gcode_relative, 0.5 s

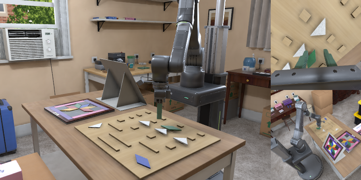R 508 189 72, -1 0 -100, -69 -72 1, 45. Base. Camera 1174 888 428, -59 -77 -25, -80 60 0

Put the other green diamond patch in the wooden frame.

G91 G1 X-20.0 Y49.9 Z-19.5 A-0.4 B0.0 C-0.6 S45.4
